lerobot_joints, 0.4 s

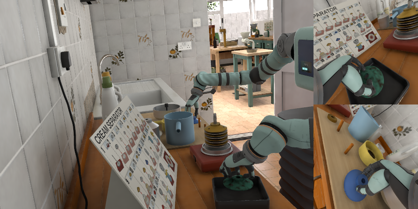R joints 3 57 5 84 101 -76 -21, 418 -493 35, 1 0 -100, 86 50 0, 27, tips 13 18 105, 21 58 106, 6 58 105. L joints 28 63 -35 98 101 -58 20, 460 262 65, -18 -32 -93, -91 42 3, 18, tips 14 -18 91, 14 -59 92, 5 -38 53. Torso joints 376. Base. Camera 747 1065 502, -9 -97 -23, -99 12 -10
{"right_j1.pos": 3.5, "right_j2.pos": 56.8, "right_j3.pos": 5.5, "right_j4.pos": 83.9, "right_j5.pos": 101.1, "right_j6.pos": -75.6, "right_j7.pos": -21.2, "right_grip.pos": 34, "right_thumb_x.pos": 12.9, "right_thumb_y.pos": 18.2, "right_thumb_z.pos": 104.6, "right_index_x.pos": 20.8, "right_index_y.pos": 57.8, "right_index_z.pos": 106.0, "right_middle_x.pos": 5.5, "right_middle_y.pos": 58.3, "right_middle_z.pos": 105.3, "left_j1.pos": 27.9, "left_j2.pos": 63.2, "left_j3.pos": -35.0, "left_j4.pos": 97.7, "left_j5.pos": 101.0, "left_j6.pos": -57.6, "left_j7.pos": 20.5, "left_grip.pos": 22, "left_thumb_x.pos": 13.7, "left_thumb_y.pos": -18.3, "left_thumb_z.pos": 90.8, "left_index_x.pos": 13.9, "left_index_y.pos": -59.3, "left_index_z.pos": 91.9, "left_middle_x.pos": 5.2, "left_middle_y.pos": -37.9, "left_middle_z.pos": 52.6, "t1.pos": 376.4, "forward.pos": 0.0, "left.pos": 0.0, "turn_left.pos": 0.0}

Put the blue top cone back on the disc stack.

{"right_j1.pos": 3.2, "right_j2.pos": 58.3, "right_j3.pos": 5.7, "right_j4.pos": 85.9, "right_j5.pos": 102.0, "right_j6.pos": -76.3, "right_j7.pos": -18.8, "right_grip.pos": 16, "right_thumb_x.pos": 14.5, "right_thumb_y.pos": 35.8, "right_thumb_z.pos": 100.6, "right_index_x.pos": 19.2, "right_index_y.pos": 48.0, "right_index_z.pos": 103.7, "right_middle_x.pos": 5.2, "right_middle_y.pos": 50.5, "right_middle_z.pos": 102.9, "left_j1.pos": 27.9, "left_j2.pos": 63.3, "left_j3.pos": -35.0, "left_j4.pos": 97.8, "left_j5.pos": 101.1, "left_j6.pos": -57.6, "left_j7.pos": 20.5, "left_grip.pos": 3, "left_thumb_x.pos": 14.4, "left_thumb_y.pos": -28.9, "left_thumb_z.pos": 86.1, "left_index_x.pos": 15.9, "left_index_y.pos": -48.6, "left_index_z.pos": 87.1, "left_middle_x.pos": 5.2, "left_middle_y.pos": -37.9, "left_middle_z.pos": 52.5, "t1.pos": 376.4, "forward.pos": 0.1, "left.pos": 0.0, "turn_left.pos": 0.0}
